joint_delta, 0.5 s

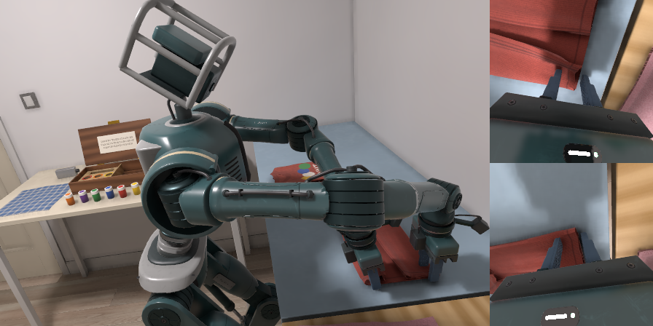R joints 97 28 -120 73 -71 63 39, 556 -178 819, 0 9 -100, -1 -100 -9, 36. L joints 89 -23 -109 62 -95 76 87, 424 -179 816, 22 7 -97, 0 -100 -8, 36. Torso joints 340. Base. Camera 207 -789 1408, -6 92 -39, 99 0 -15

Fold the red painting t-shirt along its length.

R496498500495500498497500 L488502511498483508498501 T499 B500500500
